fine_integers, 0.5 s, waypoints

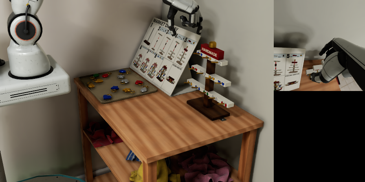R 718 -91 321, 16 9 -98, 83 -55 8, 56, tips 22 15 177, 22 122 178, 9 62 106, -14 57 93, -30 55 84. Camera -146 -1335 726, 41 81 -42, 89 -45 -1
71846,-9114,32108,-27463,-14946,-2814,5589,2165,1491,17665,2159,12233,17841,922,6188,10554,-1430,5685,9326,-3021,5531,8439

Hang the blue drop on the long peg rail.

68656,3896,26870,-24603,-18502,-3236,3268,2184,2736,16202,2367,9961,15594,925,6186,10542,-1445,5696,9268,-3050,5603,8370
